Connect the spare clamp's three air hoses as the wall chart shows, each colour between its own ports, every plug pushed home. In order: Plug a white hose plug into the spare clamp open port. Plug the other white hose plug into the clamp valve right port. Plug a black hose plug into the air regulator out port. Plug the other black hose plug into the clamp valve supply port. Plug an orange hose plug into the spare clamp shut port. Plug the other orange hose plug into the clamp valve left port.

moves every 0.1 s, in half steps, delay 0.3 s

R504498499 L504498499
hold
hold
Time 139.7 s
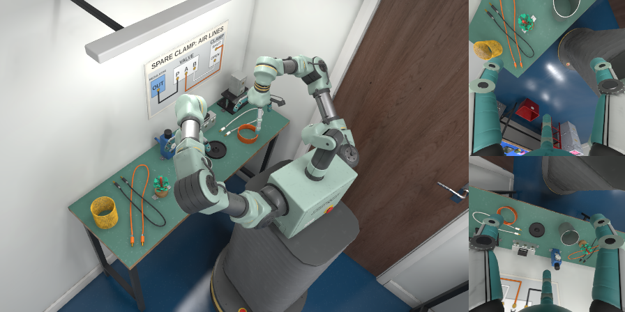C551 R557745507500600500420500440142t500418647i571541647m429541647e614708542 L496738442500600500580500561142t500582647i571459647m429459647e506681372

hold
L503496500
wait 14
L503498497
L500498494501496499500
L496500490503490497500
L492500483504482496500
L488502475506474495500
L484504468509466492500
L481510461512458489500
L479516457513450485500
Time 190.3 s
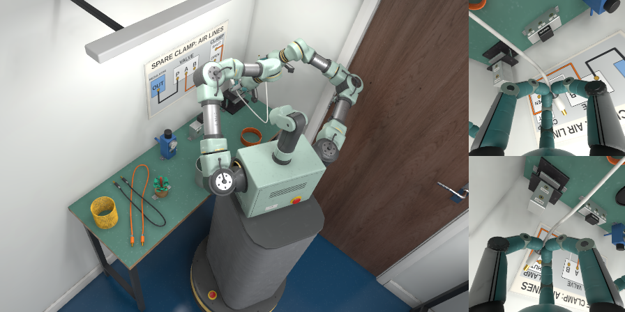C551 R570753596451578540437500423002t500484633i507502635m496502634e661730550 L539753558451577540436500423002t500516633i505499635m495497634e508697500

R499616523490498486500 L492634516492500490500e473634549
R497614522488496482500 L492634516490500489500e474634540
R496610521484496477500 L492636516490498486500e478630531
R496604521477496469500 L492636516488498482500e477628521
R495596518473494461500i490496493m508496494 L492636516482498476500t500495497
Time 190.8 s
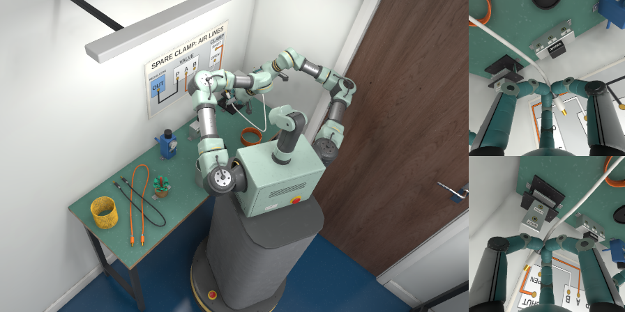C551 R570775602458584533438500422002t500484633i507502635m496502634e657738553 L538780562456582536436500423002t500516633i505499635m495497634e502717509

R495590516469494456500t500506496i489496492m509495493 L490634515475500469500i490504493
R494584513467492455500t500507496i488495491m510495492 L491632513471500464500t500494496i489504491m510506492
R495576511471494460500t500508495i487494490m511494491 L490624512472498465500t500493496i487505491m511506492
R496570509477496469500i486494489m512493490 L493614510479498470500t500492495i486505489m512507490
R498562506485498479500i487494490m511494491 L496592507485498479500t500491494i486506488m513507489
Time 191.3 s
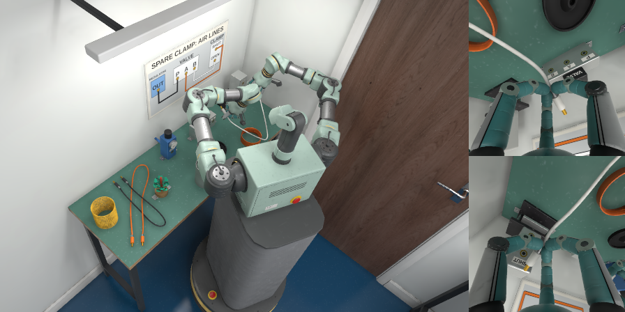C551 R570799606478596517441501419002t500485633i507502635m496502634e642742558 L537809566468591525437499422002t500516633i505499635m495497634e497744514

R499552504t500505497i490496493m507496494 L498572503492500487500i485506488m514508489
R501538503i491497494m507496495 L499548502t500494496i488504491m510506492
R502524501 L498532499t500496498i491503494m508504495
R500512500 L498516499
hold
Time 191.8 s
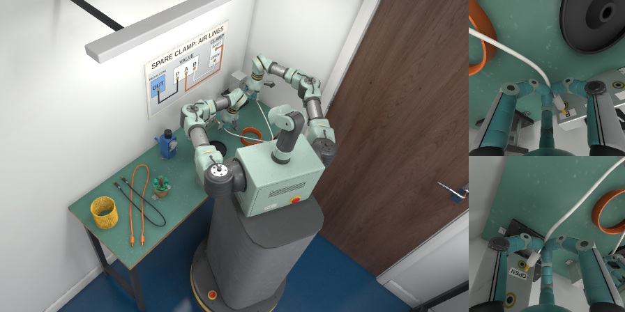C551 R569814608499600501444500417002t500485633i507502635m496502634e622746560 L536832569486599510438500421002t500515633i505500634m495497634e495763512

Lt500495497
hold
R499496494
hold
hold
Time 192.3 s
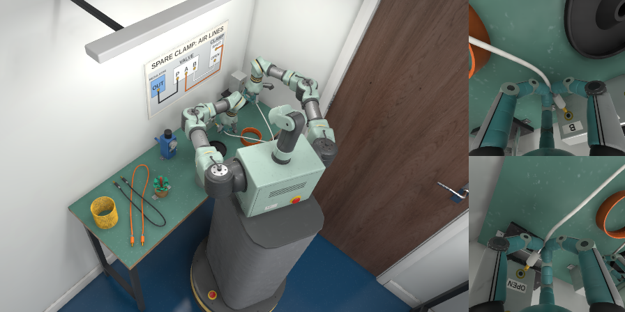C551 R570818609499600501444500417002t500485633i507502635m496502634e621748560 L536837569487599510438500422002t500516633i505500635m495497634e496766512

R499498497 L498496499
R496498499 L496496499500502500500
R492500502501502503500t500505497 L491494503501504498500
R487500506 L487494506499506497500
R485500509 L485496509
R483498511 L483496511
R486496507 L485494509500502500500
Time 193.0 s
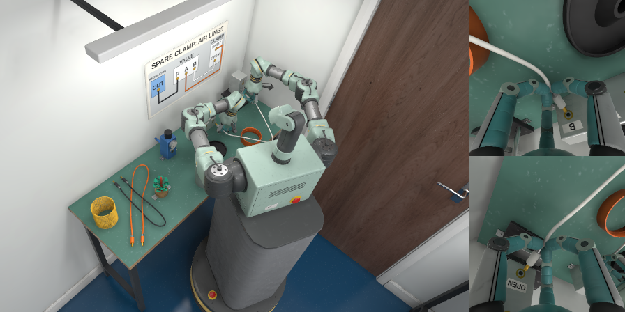C551 R569818610499600501444500417002t500485633i507502635m496502634e620749560 L535837569488599510437500422002t500516633i505500635m495497634e496766512

R488494504 L486492507
R492490502 L490488505
R493484500 L492486502
R496482499 L494484501
R494482501 L494484501i490503493m509505494
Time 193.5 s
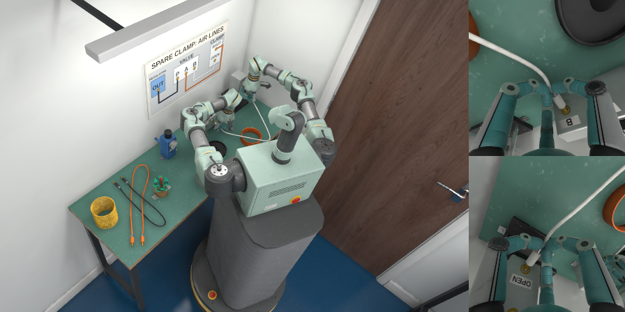C551 R566818612498600501443500418002t500485633i507502635m496502634e615750559 L532836572488599510435500424002t500516633i505500635m495497634e495766512

R496486499 L494486501i491503494m508504495
R496490499
hold
hold
R495494497502500501500
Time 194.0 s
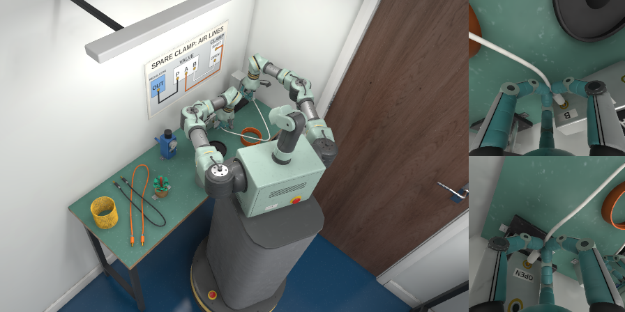C551 R565816613498600501443499418002t500484633i507502635m496502634e613749559 L532834572488599510435500424002t500516633i505500635m495497634e495764512

hold
hold
hold
R496496499506500506500 L494498501506500506500
R494496501511500512500 L492496502511500512500
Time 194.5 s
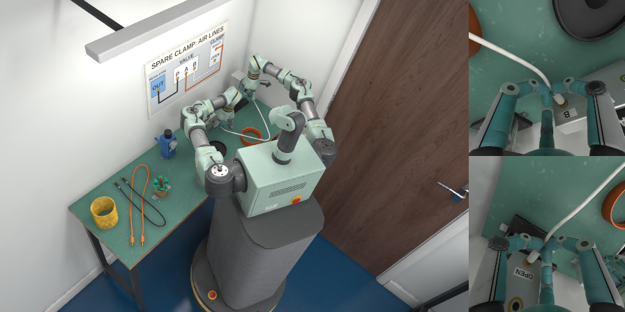C551 R565816612498600501443499418002t500484633i507502635m496502634e613748559 L532834572488599510435500424002t500516633i505500635m495497634e495764512

R493496503520498525500 L488496507520500520500
R488494504525498535500i490496493 L483496511524500525500
R483492508527498539500t500506496i489496492m508495493 L477496516523500527500i490503493m508505494
R475490513527498536500i488495492m509495493 L474496519521500523500t500494496i489503492m508505493
R472490513519498526500t500507495i487495491m509494492 L473494520514500516500i488504492m509506493
R466488516512498518500t500508495i486495491m509494492 L471492522t500493495i486504491m509506492
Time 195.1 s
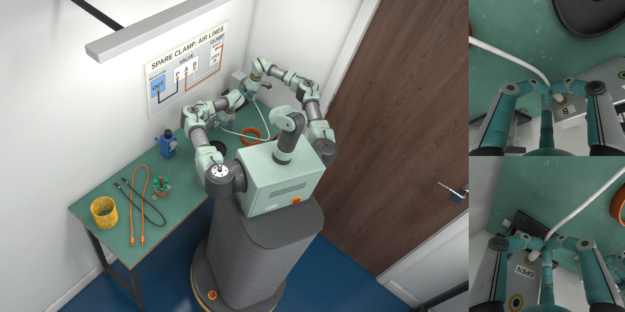C551 R565816613487599509443500418002t500485633i508502635m496502634e624750560 L531833573479596518435500424003t500516633i506500635m496497634e495763512

R464488515i485495490m510493491 L470494524t500492495m509507492
R465490513t500509494i484495489 L470494524t500491495i484504490
Rt500510494i483495489m510492491 L471494522t500490494i483505489m510507491
R474492507t500511493i482495488m510492490 Lm511508490
Lt500489494i482505488
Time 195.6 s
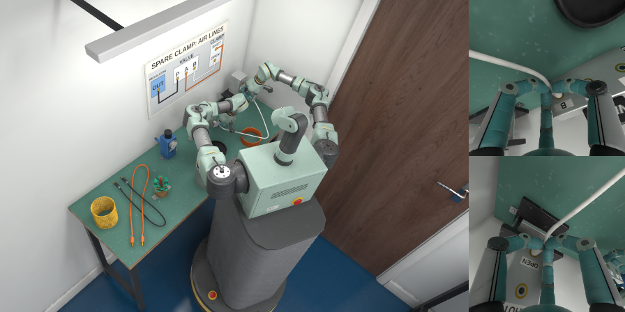C551 R562815615470593520442499418003t500484634i509500634m498503633e633755559 L529833575470592525435499424004t500517633i508500635m497497633e497763513

hold
hold
R471492508507494504500 L471494522507502504500
R470490509507494507500 L468494524509502508500
R466490512511494512500 L465494525512502510500
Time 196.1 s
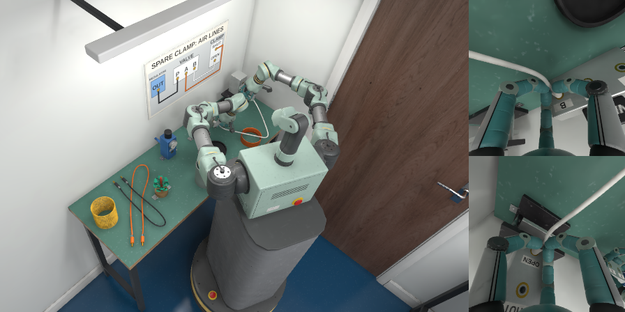C551 R561815616470593520442499419003t500483634i509500634m499503633e631755559 L529833575470592525436499423003t500517633i508500635m498497634e497763513

R462490511512492515500 L467496521513502513500
R459492512513492513500 L464496522513502513500
R456494512510492511500 L463500524512502510500
R458496513 L463502524
R458498513 L465504525
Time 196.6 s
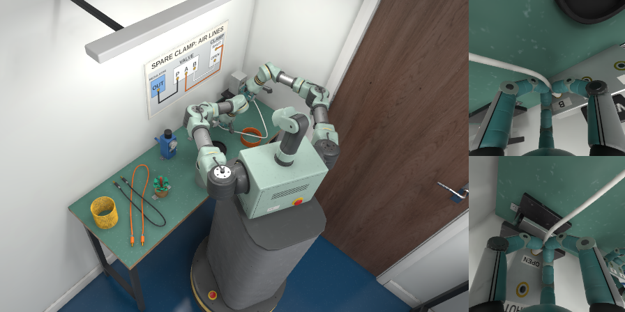C551 R561815616467591523442499419003t500484634i509500634m499503633e634756559 L528833575466590528436500423003t500517633i508501635m498497633e497763513

R461496515 L467502529
R462496518505492503500 L469500530
R464494519 L470498531
R462492518
Ri483495490 L469496530
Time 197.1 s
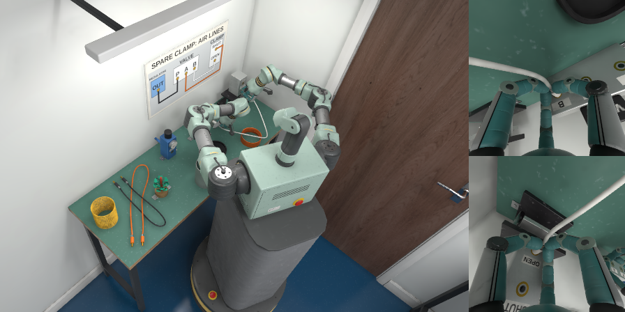C551 R561816616463589526442499419003t500484633i509500633m499503632e636758559 L528833575463587532436500423003t500517633i508501634m498497633e497763513

R460490514 L467496529
L465496528
R458492513
L465496525
hold
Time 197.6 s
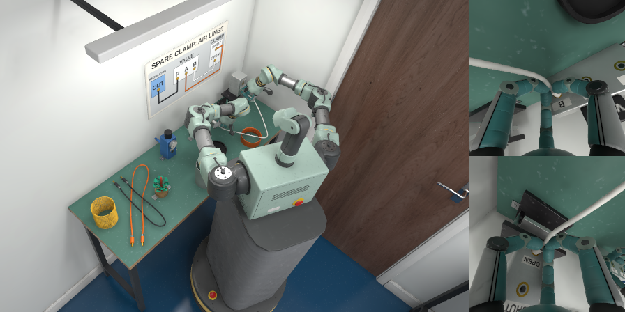C551 R561816616463589526442499419003t500484632i509500633m499503632e636758559 L528833575463587531436500423003t500517633i508501634m498497633e498763513

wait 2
R464492512 L468496524
R466492512 L470496524
R474494507 L475496520
R483494504t500510495i484494490 L481496514i483506488
R490496501t500508496i489497493m504495494 L485496512t500492496i488503492m505505493
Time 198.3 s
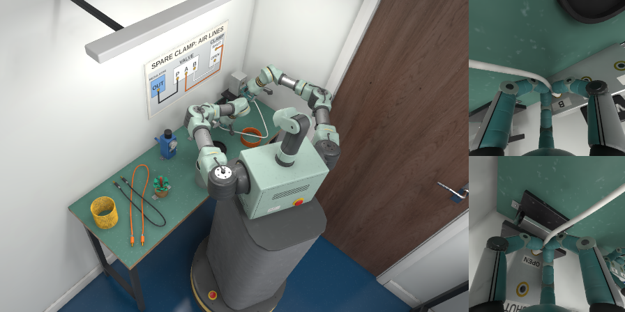C551 R561816616463589526442499419003t500484632i509500633m499503632e636758559 L528833575463587532436500423003t500517633i508501634m498497633e497763513

R495496497t500503498i499503497m494501498 L488496507t500496498i499497496m495499497
R495496497t500500499i505506499m488504500 L488496507t500499500i506493498m488495499
R495496497t500499500i506507499m487504501 L490494505i506493499m488495500
Rt500500501i505507501m489504502 Lt500500501i506493500m489496502
R496492495t500499501i504505500m491503501 L490490505t500502501m491497501
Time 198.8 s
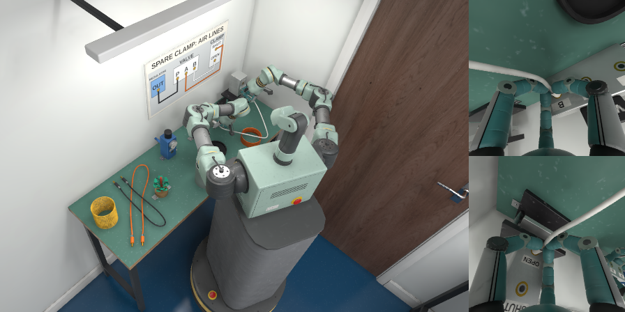C551 R561816616462589526443500418006t500484632i510502632m496505631e639758558 L528834575462587532436500423006t500516632i510498633m496495632e497762513

R500480493t500498501i501502500m497501500 L494480501i501498500m497499500
R507466490t500498501m500501500 L499466497t500502501
R516448482500498500500m501500500 L506446487500502500500t500502502m498500502
R523436472501494498500t500497500i503501500m499501500 L511432472t500504500i503499500m494499502
R530430458502484494500m498501500 L507422452495506497500t500503500
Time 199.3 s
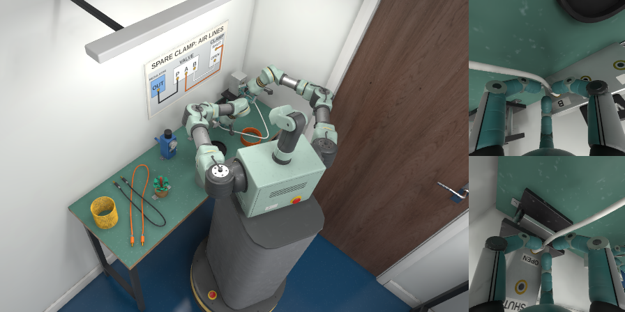C551 R561815616461588526445500417021t500482633i516509632m483509632e641758558 L528832576462587533435501424019t500517632i516491632m486491631e497762513

R530432443502472489500 L494418436490510493500m498499500
R531442427503456485500 L474420419485514490500
R527452415503442481500 L456424407482518488500
R525460407504434479500 L442426398478522486500
R526462402505430477500 L438426393477524485500
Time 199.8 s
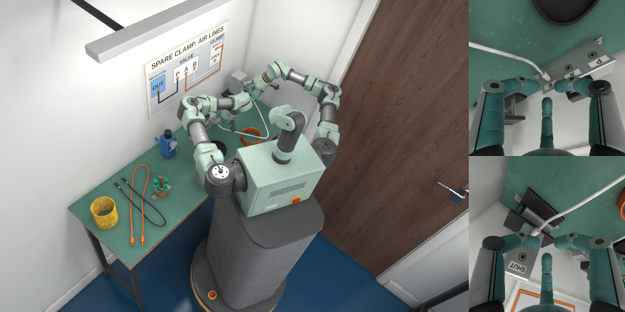C551 R567802609462589523454503412026t500479633i518510632m482510633e648751557 L528818568465588532432500426026t500521633i518490632m481490633e493752512

R527464400504428476500 L437426392477524485500
R529464400504428476500 L438428390477522485500e401456421
R528464401504428476500 L438428390477522485500e405458415
R527464400504430476500 L437428392477524485500e411460409
R527464400504430476500 L438428390477524485500e417462403
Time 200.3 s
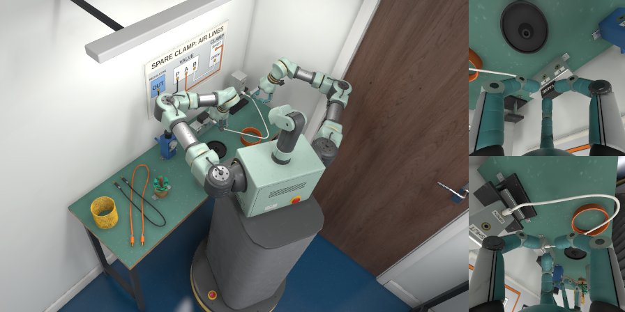C551 R573794589468594509501510401026t500479633i519510632m482510633e656742554 L518803547479595523421497438027t500521633i518490632m481490633e471741500

R525464399504428476500 L438428393477524485500
R527464400506428476500 L441432400479522484500
R527464400506428476500e492444490 L449438410481520485500
R526466405505432477500 L460452429483514489500
R523468413504438479500 L472466448488510492500
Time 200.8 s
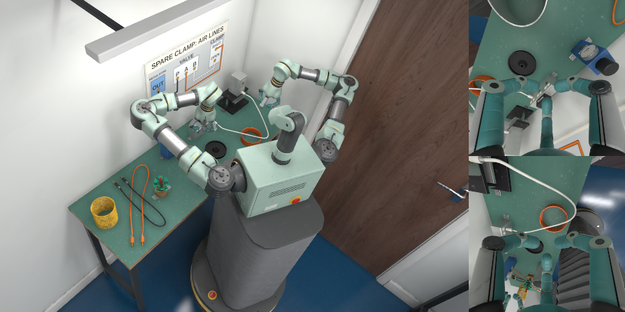C551 R580787568482598500552509415026t500479633i519510632m482510633e659733551 L505789524493599510412498453027t500521633i518490632m481490633e453732481

R520474429502450482500 L485480471492506497500
R515480448502464487500
R511488469500478493500
hold
hold
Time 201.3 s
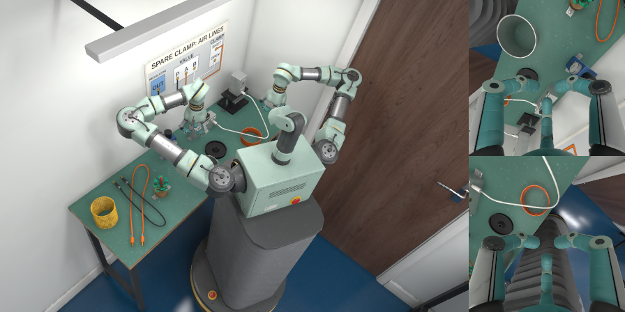C551 R585781550498600500585502447026t500479633i519510632m482510633e658722549 L498781511500600501408500461027t500521633i518490632m481490633e445728466

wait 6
R501498498
hold
hold
R501498498 B499502503
B497507512
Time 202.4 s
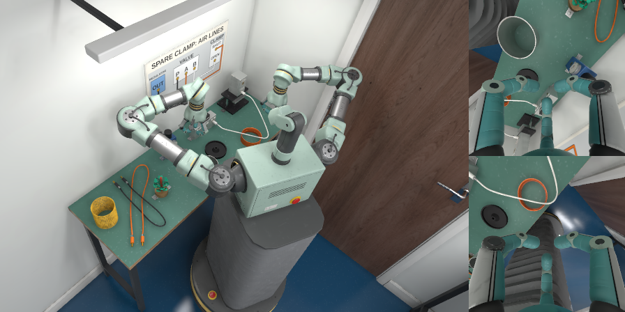C551 R586780548500600500588500453026t500479633i519510632m482510633e657720549 L498781511500600500408500462027t500521633i518490632m481490633e445728466

B494514526
L496498492501500498500 B490521539
B487528551
B484534561
B482538569
B480540575
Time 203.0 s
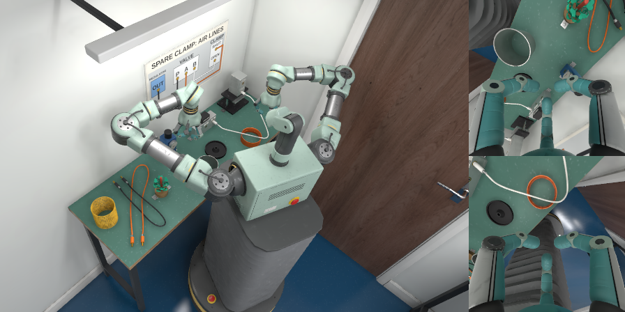C551 R576781545499600499591500459026t500479633i519510632m482510633e645720550 L491780502499600500410499455027t500521633i518490632m481490633e439728453

B480541577
B480541577
B480540574
B481537569
B484533560
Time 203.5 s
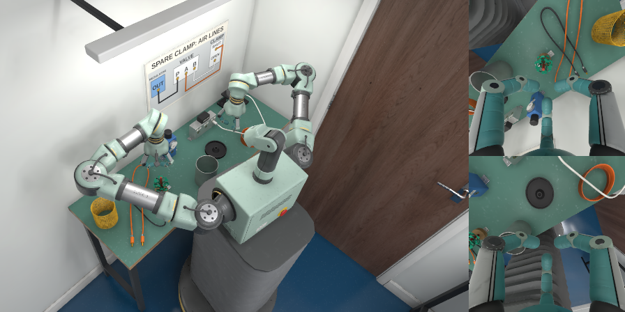C551 R535780522500600500599500483026t500479633i519510632m482510633e602720546 L463781460500600500425500434027t500521633i518490632m481490633e426728400

B488528550
B491521538
B494513525
B497506511
hold
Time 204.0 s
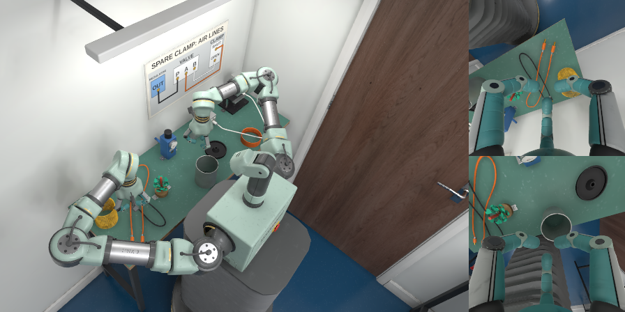C551 R505780495500600500600500506026t500479633i519510632m482510633e563720532 L449781418500600501441501419027t500521633i518490632m481490633e427728349

hold
L502498499
hold
hold
hold
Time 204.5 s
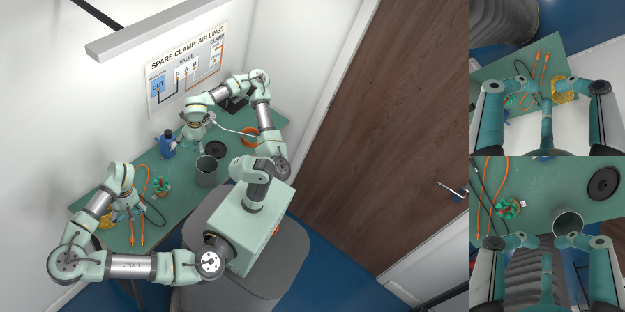C551 R498780488500600500599500512026t500479633i519510632m482510633e556720528 L447781407500600500446500416027t500521633i518490632m481490633e429728340

hold
hold
R495504489 L497498497
R487510473 L490498491
R473522449 L475498482
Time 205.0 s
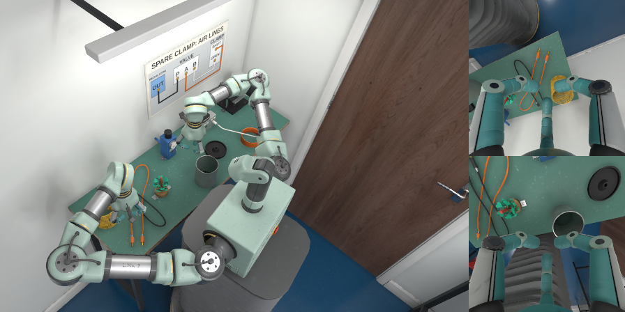C551 R498780487500600500599500512026t500479633i519510632m482510633e556720528 L447781407500600501446500416027t500521633i518490632m481490633e429728339

R460534428 L464498476
R448544409 L453498470
R441552397 L448498467
R436554390 L444498464
R435556388 L443498465
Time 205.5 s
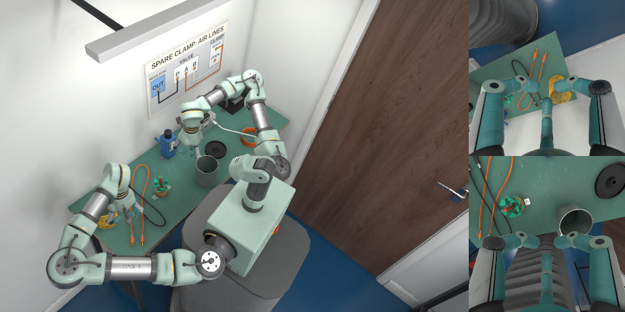C551 R495784481500600500599500512026t500479633i519510632m482510633e548721526 L444781405500600500446500416027t500521633i518490632m481490633e429728336

R437556388 L443496465
R438556389 L443496467
R438556389 L445496466
R438556389 L446496468
R438556389 L445496466498500501500
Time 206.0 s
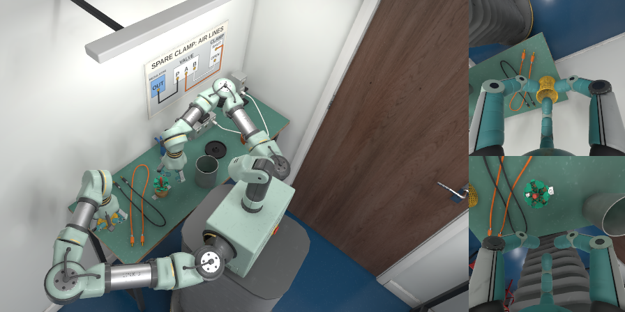C551 R481795458501600500599499511026t500479633i519510632m482510633e522728515 L432781398500600501446501416027t500521633i518490632m481490633e431729328

R438554391 L443496467
R436554392 L446496468
R440552395 L449498469
R447546407 L454496473
R458538424 L462498477
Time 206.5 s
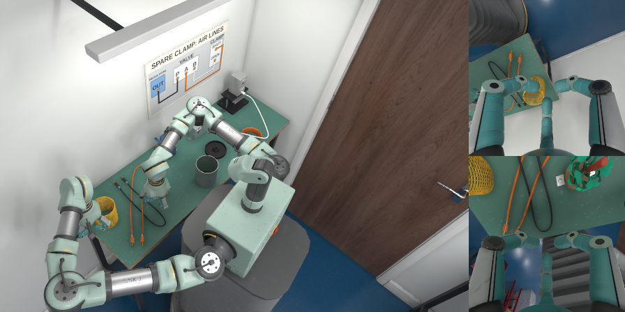C551 R468808435501600500599499511026t500479633i519510632m482510633e501737495 L419780391500600500446500416027t500521633i518490632m481490633e433729322

R473526449 L474496485
R485514469 L486496493
R495504487 L495496498
hold
hold
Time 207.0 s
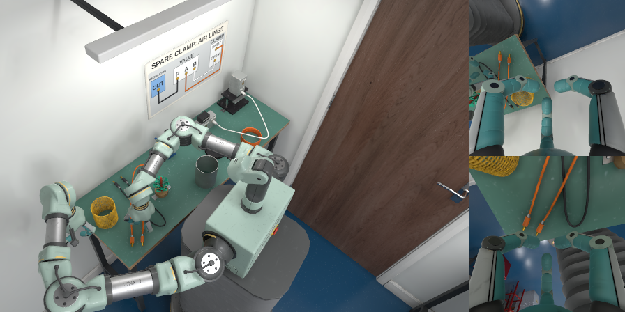C551 R457818416501600500599499512026t500479633i519510632m482510633e490745477 L409781385500600500446500416027t500521633i518490632m481490633e434729319

hold
hold
hold
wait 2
R504512505500502500500
R505528507
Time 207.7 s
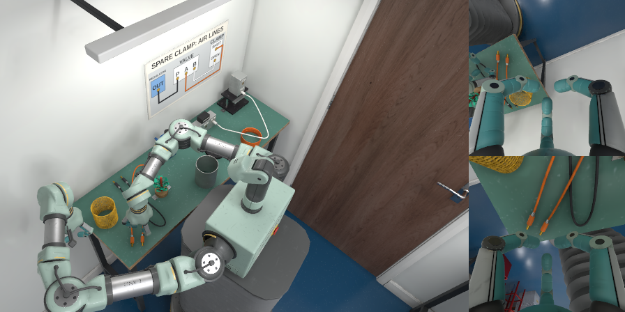C551 R456818414500600500599500512026t500479633i519510632m482510633e489745475 L408781384500600500446500416027t500521633i518490632m481490633e434729319

R505558513500506500500
R506580515500506500500
R507594517500506500500
R506596515501506502500
R505582511
R504564505
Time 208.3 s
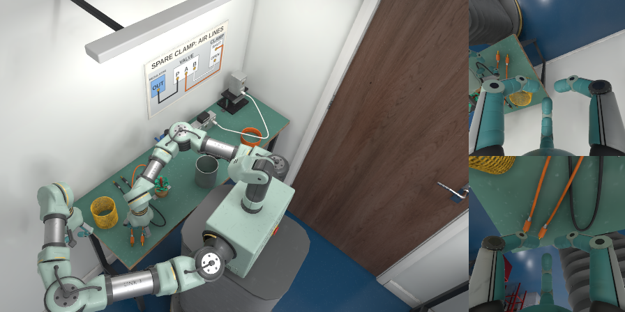C551 R456827416500600500600500509026t500479633i519510632m482510633e489751476 L408780384500600500446500416027t500521633i518490632m481490633e434729319

R503540503
R503522501
R503510501500500500500
hold
hold
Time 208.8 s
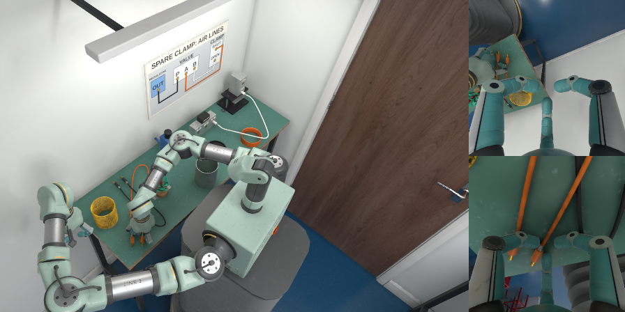C551 R456843418500600500600500506026t500479633i519510632m482510633e490762476 L408781384500600500446500416027t500521633i518490632m481490633e434729319

hold
Rt500506500i496498500m504498500
hold
hold
Rt500503500i496498500m504498500
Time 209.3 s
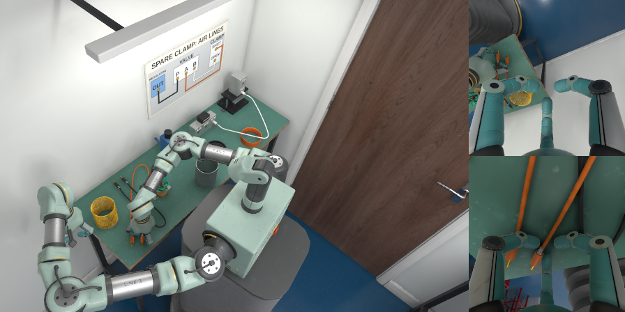C551 R456844418500600500600500506026t500479632i518510632m482510632e490763475 L408780384500600500446500416027t500521633i518490632m481490633e434729319

Rt500498501m504498501
R504500500t500498500i496498500m504497500
Ri496498500m504497500
Ri496498500m504497500
Ri496498501
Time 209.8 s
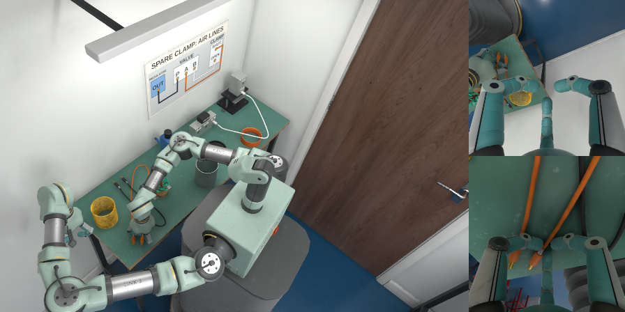C551 R456844418500600500600500506015t500484632i513508632m487508632e490763475 L408781384500600500446500416027t500521633i518490632m481490633e434729319

Ri496498501m504497501
Ri496498501
Ri496497500m504497500
Ri495497500m504497500
Rm505497499
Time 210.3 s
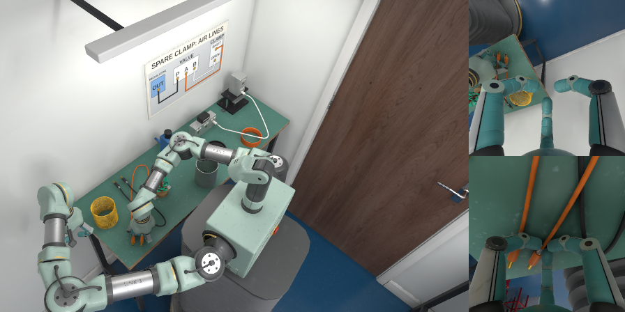C551 R456844418500600500600500506008t500483632i507505632m492505632e490763475 L408780384500600500446500416027t500521633i518490632m481490633e434729319

Ri494497499
Rm506497499
hold
Rt500503499i495499497m504498497
Rt500507497i491496493m508496493
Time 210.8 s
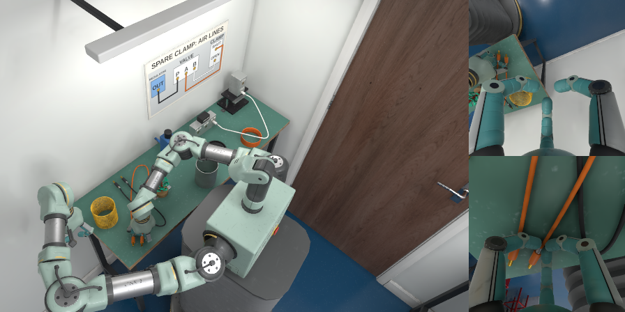C551 R456844418500600500600500506005t500482633i506502634m493503634e490763475 L408780384500600500446500416027t500521633i518490632m481490633e434729319

Rt500510495i487494489m512494489
Rt500509495i486494489m514493489
hold
R503500501
R503496501
